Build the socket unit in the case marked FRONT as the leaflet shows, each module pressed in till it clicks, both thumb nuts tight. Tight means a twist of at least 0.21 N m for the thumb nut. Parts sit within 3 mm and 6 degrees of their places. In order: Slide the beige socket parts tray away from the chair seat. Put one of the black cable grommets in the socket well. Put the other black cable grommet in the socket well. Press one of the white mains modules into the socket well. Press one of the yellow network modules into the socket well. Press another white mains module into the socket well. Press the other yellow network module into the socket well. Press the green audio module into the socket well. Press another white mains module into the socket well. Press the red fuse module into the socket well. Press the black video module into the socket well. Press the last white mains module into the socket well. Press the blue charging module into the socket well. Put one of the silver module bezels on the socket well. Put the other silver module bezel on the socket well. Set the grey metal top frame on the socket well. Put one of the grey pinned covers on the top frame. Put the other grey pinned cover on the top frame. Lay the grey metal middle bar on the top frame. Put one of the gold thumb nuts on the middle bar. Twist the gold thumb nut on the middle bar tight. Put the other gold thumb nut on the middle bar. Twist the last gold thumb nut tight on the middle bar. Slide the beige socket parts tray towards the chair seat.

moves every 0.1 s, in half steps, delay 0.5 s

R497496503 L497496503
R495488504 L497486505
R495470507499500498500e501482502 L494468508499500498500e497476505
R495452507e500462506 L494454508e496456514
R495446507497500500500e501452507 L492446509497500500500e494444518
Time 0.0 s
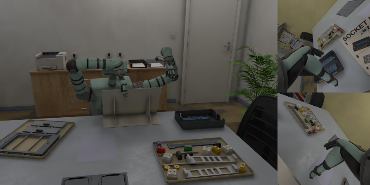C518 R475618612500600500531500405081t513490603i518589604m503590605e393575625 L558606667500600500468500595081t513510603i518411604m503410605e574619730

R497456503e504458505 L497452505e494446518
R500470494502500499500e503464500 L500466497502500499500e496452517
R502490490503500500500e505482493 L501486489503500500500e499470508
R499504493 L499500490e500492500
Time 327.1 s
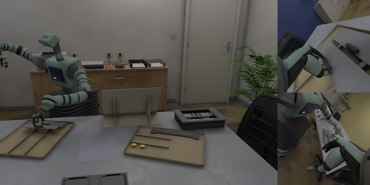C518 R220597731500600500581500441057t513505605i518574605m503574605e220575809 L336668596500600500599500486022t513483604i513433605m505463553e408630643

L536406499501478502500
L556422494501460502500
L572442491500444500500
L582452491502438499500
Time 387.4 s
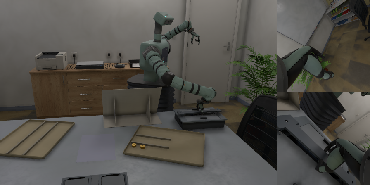C518 R609663635497600500487500599015t514520591i514558591m505538553e549596621 L641562826500600500408500539034t512493605i512428605m505463562e569555873

hold
hold
hold
hold
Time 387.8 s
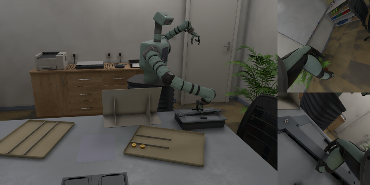C518 R609665635497600499487500599015t514520591i514558591m505538553e549597622 L641562826500600500408500539034t512493605i512428605m505463562e569555873

R498494501
R498492501
R498484501
R498478501
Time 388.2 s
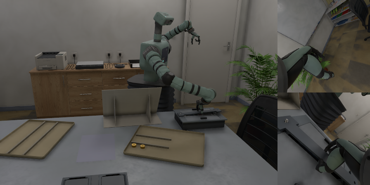C518 R609665635497600500487500599015t514520591i514557591m505538553e549597622 L641562826500600500408500539034t512493605i512428605m505463562e569555873

R497476500
R499478498
hold
hold
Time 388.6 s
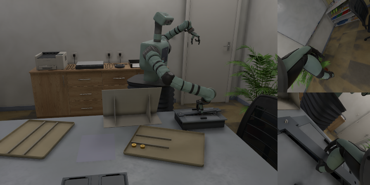C518 R609664635497600499487500599015t514520591i514557591m505538553e549597622 L641562826500600500408500539034t512493605i512428605m505463562e569555873

hold
hold
R498498501498500501500
R498502501495500507500
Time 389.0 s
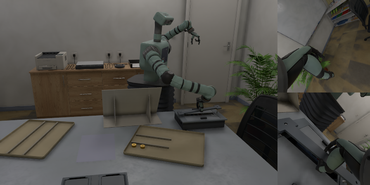C518 R609660635497600499487500599015t514520591i514557591m505538553e548595620 L641562826500600500408500539034t512493605i512428605m505463562e569555873

R498506501494500508500
R498506501495500507500
R497504500
R496502501498500501500
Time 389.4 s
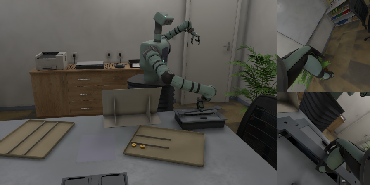C518 R609660635496600499487500599015t514520591i514557591m505538553e548595620 L641562826500600500408500539034t512493605i512428605m505463562e569555873

R497500503
R497498503
R498498501
R500500500
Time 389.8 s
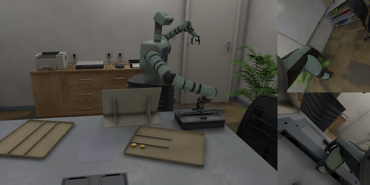C518 R609662635491600496487503599015t514520591i514557591m505538553e551595621 L641562826500600500408500539034t512493605i512428605m505463562e569555873

R500502500
R497504500
R497506500
R497506500
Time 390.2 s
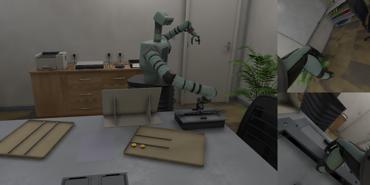C518 R609663635491599495487503599015t514520591i514557591m505538553e551595622 L641562826500600500408500539034t512493605i512428605m505463562e569555873

R497504500
R498506501
R498506501
R499504498
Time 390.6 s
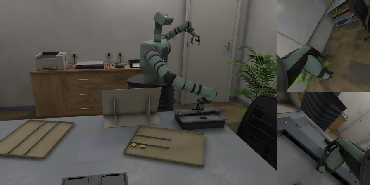C518 R609665635491599496487503599015t514520591i514557591m505538553e551596622 L641562826500600500408500539034t512493605i512428605m505463562e569555873

hold
R498496501
hold
hold
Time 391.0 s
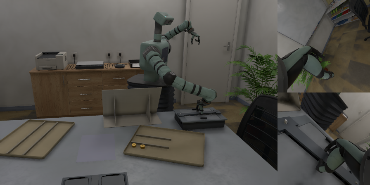C518 R609667635491599496487503599015t514520591i514557591m505538553e552597623 L641562826500600500408500539034t512493605i512428605m505463562e569555873

hold
Rt502511495i502490497
hold
Rt501508497i501493498
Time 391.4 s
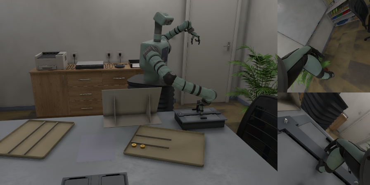C518 R609667635491599495487503599015t514520591i514557591m505538553e552597623 L641562826500600500408500539034t512493605i512428605m505463562e569555873

Rt500502499i500498499
R497496500t499499500i499500500
Rt499498500i499501500
Rt499497500i500501500
Rt500497500i500502500
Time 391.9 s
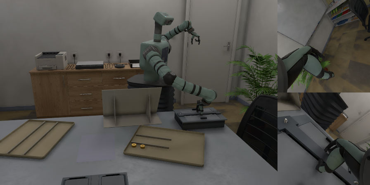C518 R609667635491599495487503599015t514520591i515557591m505538553e552597623 L641562826500600500408500539034t512493605i512428605m505463562e569555873

Rt499495500i499506500m500500502
Rt500496500m500499505
R499490498m500498506
R497464500i500503500m500499506
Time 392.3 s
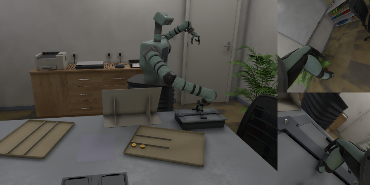C518 R609667635491599496487503599017t513519591i514559592m505538553e552597623 L641562826500600500408500539034t512493605i512428605m505463562e569555873

R489442493500496500500i500501500m500500505
R461446470500480500500t500501500
R432462445503464500500i500499500
R416480430506456500500
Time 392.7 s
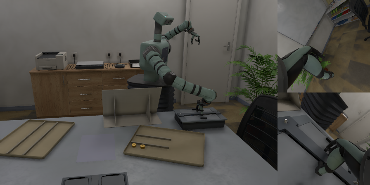C518 R609667635491599495487503599024t513514591i513564592m505537556e552597623 L641562826500600500408500539034t512493605i512428605m505463562e569555873

R408492423504452502500
R405498423503450500500
R405498423503448500500
R405498423501448502500
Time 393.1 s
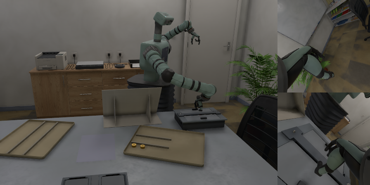C518 R603657631492600494477504597025t513514591i513566592m505536562e548591619 L641562826500600500408500539034t512493605i512428605m505463562e569555873

R405498423501450502500
R405498423501450502500
R405498423501448502500
R405498423503448500500
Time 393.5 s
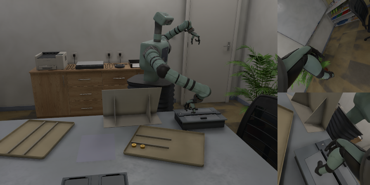C518 R584655614495600495444501583024t513514591i513565592m505537562e540582614 L641562826500600500408500539034t512493605i512428605m505463562e569555873

R405498423503450500500
R405496423501450502500
R405496423501448502500
R405498423501448502500
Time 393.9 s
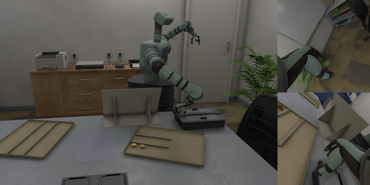C518 R564655598497600495417500556024t513514591i513565592m505537562e531574611 L641562826500600500408500539034t512493605i512428605m505463562e569555873

R405498423503448500500
R407496422502450499500
R407496422500450500500
R405498423500448500500
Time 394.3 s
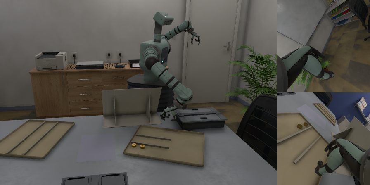C518 R544655581499600497402499521024t513514591i513565592m505537562e521568610 L641562826500600500408500539034t512493605i512428605m505463562e569555873

R411500429502450499500
R433508447500462500500
R457514465500478500500
R479510481500490500500
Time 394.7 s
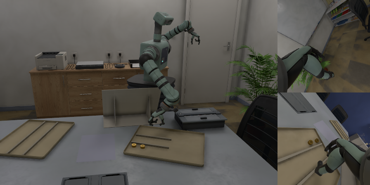C518 R524655564500600499401500483024t513514591i513565592m505537562e511564611 L641562826500600500408500539034t512493605i512428605m505463562e569555873

hold
hold
R498496501
hold
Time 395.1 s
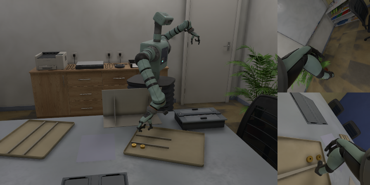C518 R507657551500600501411500454024t513514591i513565592m505537562e505563612 L641562826500600500408500539034t512493605i512428605m505463562e569555873

Rt500498503i499503505
Rt502491510i499511511
Rt500482513i499520512
Rt501479510i500518508
Rt500484504i501510503
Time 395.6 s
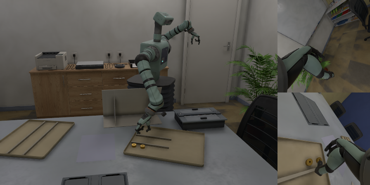C518 R506658549500600501413500451024t513514591i513565592m505537562e505565612 L641562826500600500408500539034t512493605i512428605m505463562e569555873

Rt499492500i501505500
Rt499496499
hold
R500498503t499504501i500497501
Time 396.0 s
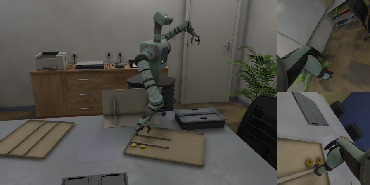C518 R506658549500600500413500451043t514503603i512580604m505537562e505565612 L641562826500600500408500539034t512493605i512428605m505463562e569555873

R500504503t499510501i500491501
R498510501t500511501i500488501
R498512501t500512500i500489500
R498512501t500510499i500491499
R498512501t500511500i500490500
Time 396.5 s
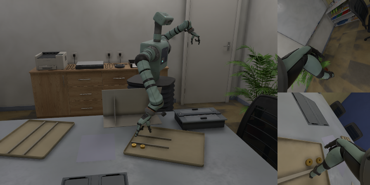C518 R506658549500600500413500451059t513490603i513587605m505537562e505565612 L641562826500600500408500539034t512493605i512428605m505463562e569555873

R498512501t500502500i500499500
R498512501t500507500i500493500m500500499
R500512503t500501500i500498500m500500501
R500512503t500503500i500496500
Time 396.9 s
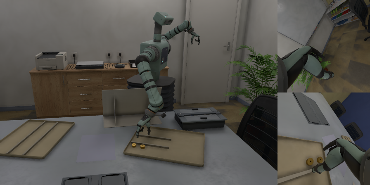C518 R505661550500600500413500452040t513503605i513574606m505537562e506566612 L641562826500600500408500539034t512493605i512428605m505463562e569555873

R498512501t500501500i500497500m500500501
R498512501t501509499i501490498m500500498
R500512503t500502500i500499500m499500500
R498510501i500502500
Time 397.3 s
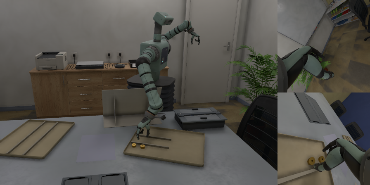C518 R505665550500600501413500451029t513510605i513567606m505537562e506569612 L641562826500600500408500539034t512493605i512428605m505463562e569555873

R498512501m500500501
R500512503
R498512501
R498516501
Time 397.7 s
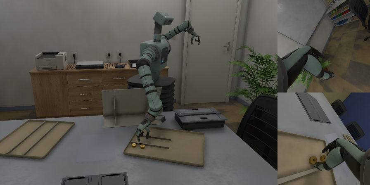C518 R505668550500600501413500451021t513515604i513560605m505537562e507572612 L641562826500600500408500539034t512493605i512428605m505463562e569555873

R500522503
R500530500
R500534500
R498520501
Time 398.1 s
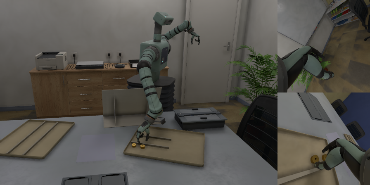C518 R505671550500600501413500452024t513514605i513564605m505536562e508575612 L641562826500600500408500539034t512493605i512428605m505463562e569555873

hold
hold
hold
hold
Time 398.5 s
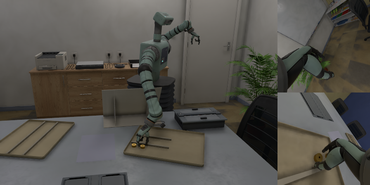C518 R505678550500600501413501452024t513514605i513564605m505536562e510580612 L641562826500600500408500539034t512493605i512428605m505463562e569555873

R500498500t500504500i500497500
Rt500506500i500495500
R500498500
Rt500505500i500495500
Rt500505500i500495500
hold
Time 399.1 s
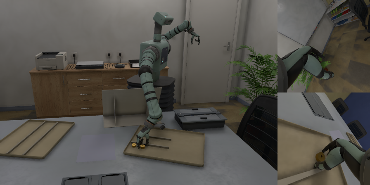C518 R505679550500600500413500451024t513514605i513564605m505536562e511583613 L641562826500600500408500539034t512493605i512428605m505463562e569555873

Rt500505500i500495500
Rt500503499i500497499
Rt500509498i501491498m500500498
R500492500t501515495i502485495m500500497
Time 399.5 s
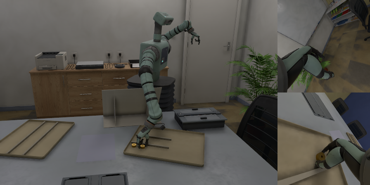C518 R505680550500600500413500451017t513519605i513560605m505536562e511584613 L641562826500600500408500539034t512493605i512428605m505463562e569555873

R500466500t501516495i502484495
R500434503t501516495i502483495m500500497
R503402510m500500497
R514388520500504500500
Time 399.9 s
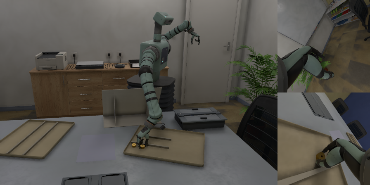C518 R505679550500600500413500451013t513522605i513557606m505536562e511584613 L641562826500600500408500539034t512493605i512428605m505463562e569555873

R539414548500518500500m500500497
R566450578502534499500
R579474590503542500500
R583486595503542500500m500500498
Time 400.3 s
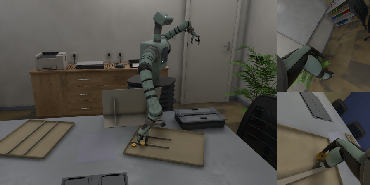C518 R505673550500600500413500451011t513523604i513556605m505537559e509577612 L641562825500600500408500539034t512493605i512428605m505463562e569555873

R583492595503540500500
R582492596501540502500
R583492597501540502500m500501498
R583492597503540500500
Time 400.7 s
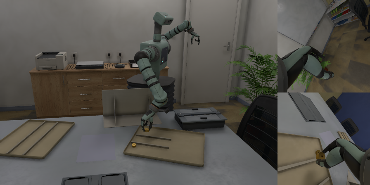C518 R513655560501600499407500463011t513523604i512556605m505537556e505560612 L641562826500600500408500539034t512493605i512428605m505463562e569555873

R583492597502542499500
R583492597502542499500
R582492596503540500500
R582492596503540500500
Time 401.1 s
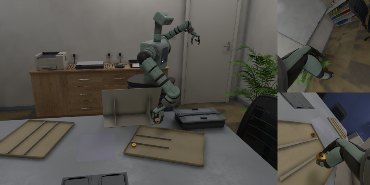C518 R531654580500600499400500493011t513523604i512556605m506537554e509560611 L641562826500600500408500539034t512493605i512428605m505463562e569555873

R583490597502540499500
R579490596502540499500
R567492582503534500500
R550494562503526500500
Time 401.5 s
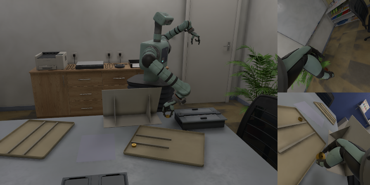C518 R550652601500600499403501523011t513523604i512556605m506538552e517565610 L641562826500600500408500539034t512493605i512428605m505463562e569555873

R527496535502514499500
R508496512
R500496503502502499500
hold
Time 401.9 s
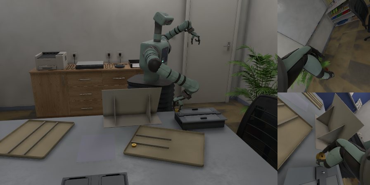C518 R568651621500600499414501551011t513523604i512556605m506538552e527573610 L641562826500600500408500539034t512493605i512428605m505463562e569555873

R500502500
R500516500501498502500
R501530502503496500500
R501530502
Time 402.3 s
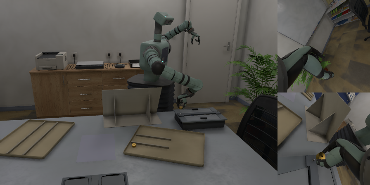C518 R575650630500600500420500560011t513523604i512556605m506538552e531576611 L641562826500600500408500539034t512493605i512428605m505463562e569555873

R498524501500498500500
R497514500
R497508500
R497504500t500515495
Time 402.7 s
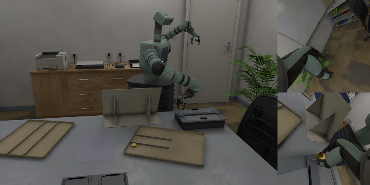C518 R575652630499600501420499560011t513523604i512556605m506538552e532578611 L641562826500600500408500539034t512493605i512428605m505463562e569555873

R498504501
hold
hold
hold
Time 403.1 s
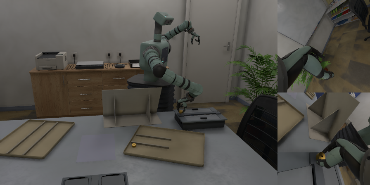C518 R575658630499600502419498559011t513523604i512556605m506538552e533581612 L641562826500600500408500539034t512493605i512428605m505463562e569555873

R500500500499500498500t499514496i503484495
R498500501497508497500t499513497i503485495
R498500501499546498500t499512497
R500498500500588500500t500512497i502486496
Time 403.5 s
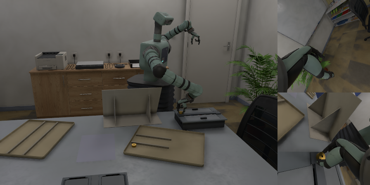C518 R575660630499600501419499559011t513523604i512556605m506538552e534582612 L641562826500600500408500539034t512493605i512428605m505463562e569555873

R500496500500608500500
R500496500500610500500t501512497i501487496
R500498500500610500500
R500496500500602497500e420484505
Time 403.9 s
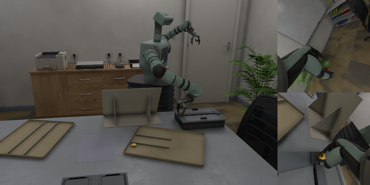C518 R575660630500600500421500561011t512523604i513556605m506538552e533582612 L641562826500600500408500539034t512493605i512428605m505463562e569555873

R502496499500564497500
R502496499502524499500
hold
hold
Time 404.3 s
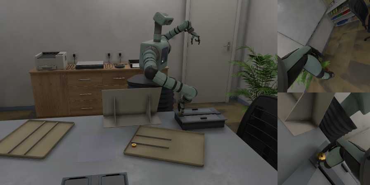C518 R575660630499600500482500598012t512523604i514556605m506538552e518585612 L641562826500600500408500539034t512493605i512428605m505463562e569555873

R500498500500500500500
Rt502512497
hold
hold
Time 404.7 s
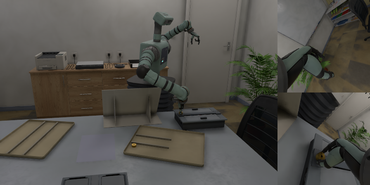C518 R575660630500600500532500595012t512523604i514556605m506538552e507583613 L641562826500600500408500539034t512493605i512428605m505463562e569555873

R500498500500500500500
hold
hold
hold
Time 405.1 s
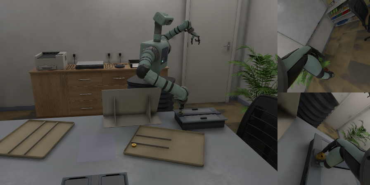C518 R575660630499600500533500594012t512523604i514556605m506538552e507582613 L641562826500600500408500539034t512493605i512428605m505463562e569555873

Ri501488497
R500496500t501506499i500494499
R500496500499498498500t500499500i500501500
R500496500499496498500
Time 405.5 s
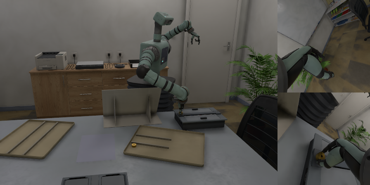C518 R575660630499600500533500594012t513523604i514556605m506538552e507583613 L641562826500600500408500539034t512493605i512428605m505463562e569555873

Rt500498500i501502500
R500496500t500498500i500502500
Rt500497500i500503500
Rt500494500i499506500m500499504
Ri499505500m500498506
Rm500498506
Rm500500505
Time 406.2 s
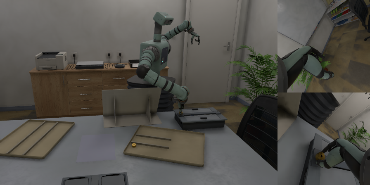C518 R575660630500600500531500595015t513521605i514558605m506538552e507582613 L641562826500600500408500539034t512493605i512428605m505463562e569555873

Rm500501504
Rm500501503
R500498500500472500500
R498498501500426500500m500500501
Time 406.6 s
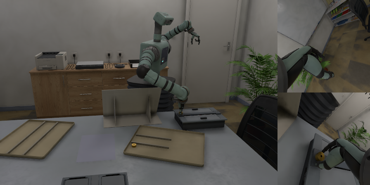C518 R575660630500600500531500595022t513515605i513564606m506536557e507582613 L641562826500600500408500539034t512493605i512428605m505463562e569555873

R500498500500398500500
R502496499500390500500
R500496500498388501500
R498496501498388501500
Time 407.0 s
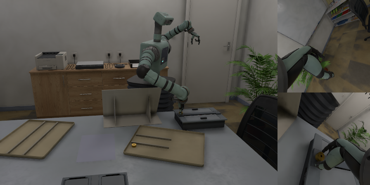C518 R575660630500600500528500596023t513514605i513564606m506537561e507582613 L641562826500600500408500539034t512493605i512428605m505463562e569555873

R498496501498388501500
R498496501498390501500
R503496500498418501500
R509500498498462501500
